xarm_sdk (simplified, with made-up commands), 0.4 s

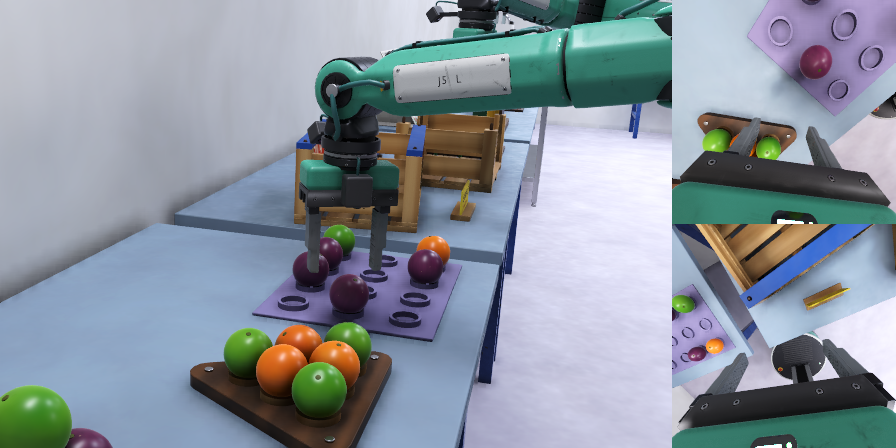R 576 52 265, 0 0 -100, 0 -100 0, 110. L 501 661 116, 0 1 -100, -72 -70 -1, 68. Camera 70 1473 415, 46 -85 -27, -87 -49 4
right.set_servo_cartesian([575.8, 52.1, 265.5, 179.9, 0.1, 0.0])
right.set_gripper_position(850)
left.set_servo_cartesian([500.7, 661.3, 116.0, -179.6, 0.2, -45.9])
left.set_gripper_position(523)

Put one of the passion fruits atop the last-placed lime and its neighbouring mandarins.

right.set_servo_cartesian([575.8, 51.9, 265.3, 179.9, 0.1, 0.0])
left.set_servo_cartesian([535.8, 579.3, 106.3, -179.7, 0.0, -46.0])
